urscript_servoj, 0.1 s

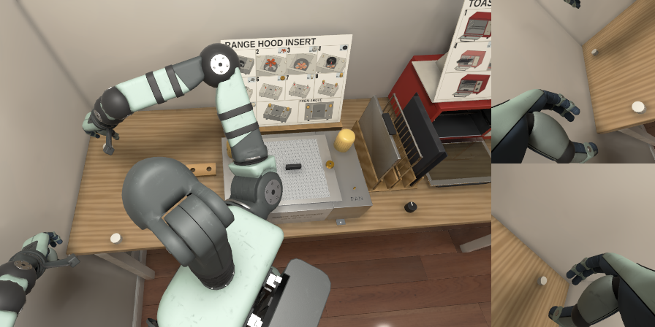R joints 144 31 52 106 58 -4 -38, 542 -180 271, 7 -21 -98, 96 27 1, 44, tips 12 11 104, 20 67 106, 5 67 105, -8 34 55. L joints 159 35 35 129 31 -7 -31, 441 132 234, -1 0 -100, -87 49 0, 44, tips 13 -11 105, 20 -67 105, 5 -67 105, -8 -34 56. Torso joints 743. Base. Camera -30 60 975, 22 -43 -87, -88 -47 1
servoj([2.5136, 0.5493, 0.9107, 1.8510, 1.0158, -0.0668, -0.6672]) # right
rq_move(117) # right
set_thumb([0.012, 0.011, 0.104]) # right
set_index([0.020, 0.067, 0.106]) # right
set_middle([0.005, 0.067, 0.105]) # right
set_ring([-0.008, 0.034, 0.055]) # right
servoj([2.7779, 0.6042, 0.6131, 2.2530, 0.5333, -0.1199, -0.5349]) # left
rq_move(117) # left
set_thumb([0.013, -0.011, 0.105]) # left
set_index([0.020, -0.067, 0.105]) # left
set_middle([0.005, -0.067, 0.105]) # left
set_ring([-0.008, -0.034, 0.056]) # left
set_torso([0.743])
set_base([0.000, 0.000, 0.0000])

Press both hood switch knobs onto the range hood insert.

servoj([2.5149, 0.5541, 0.9100, 1.8540, 1.0150, -0.0654, -0.6683]) # right
rq_move(116) # right
servoj([2.7783, 0.6010, 0.6155, 2.2537, 0.5341, -0.1194, -0.5311]) # left
rq_move(116) # left
set_middle([0.005, -0.068, 0.106]) # left
set_base([0.005, 0.004, 0.0315])
